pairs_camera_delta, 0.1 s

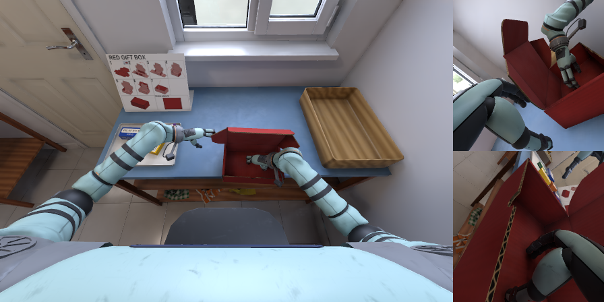R 136 68 693, 6 36 93, -88 -41 22, 60, tips 12 2 104, 17 75 105, 4 75 105. L -79 -36 623, 41 32 85, -85 47 23, 60, tips 12 -3 104, 17 -75 105, 4 -75 105. Base. Head 0 56. Camera 1409, 0 -50 -87

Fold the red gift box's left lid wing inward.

R: position x=+2 y=+4 z=+7 rotation rx=-0.3 ry=+0.4 rz=-0.3 grip=-2 thumb thumb_x=+1 thumb_y=+1 thumb_z=+0 index index_x=+1 index_y=+0 index_z=+1 middle middle_x=+0 middle_y=+0 middle_z=+0 | L: position x=+14 y=+21 z=-9 rotation rx=+0.0 ry=+0.1 rz=+0.2 thumb thumb_x=+0 thumb_y=+0 thumb_z=+0 index index_x=+1 index_y=+1 index_z=+0 middle middle_x=+0 middle_y=+1 middle_z=+0 | base forward=+0 left=+0 turn_left=+0.0
